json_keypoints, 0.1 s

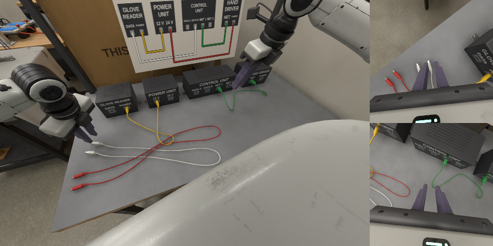R 404 -422 166, 26 2 -97, 9 -100 0, 26. L 524 160 54, 21 17 -96, 77 -63 6, 20. Base. Head -29 52. Camera 136 -37 453, 54 -29 -79, -48 -88 0
{"right": {"points": [373.5, -423.9, 281.6, 402.5, -398.9, 165.6, 406.5, -444.4, 165.7]}, "left": {"points": [498.5, 139.6, 169.6, 538.9, 147.1, 55.2, 508.2, 172.2, 52.9]}, "base": [0.0, 0.0, 0.000], "head": [-0.499, 0.908]}

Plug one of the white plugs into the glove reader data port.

{"right": {"points": [373.4, -423.2, 281.9, 402.4, -398.2, 165.9, 406.4, -443.8, 166.2]}, "left": {"points": [472.3, 157.0, 154.6, 529.2, 154.4, 47.4, 500.4, 175.1, 37.9]}, "base": [0.2, -0.1, 0.001]}
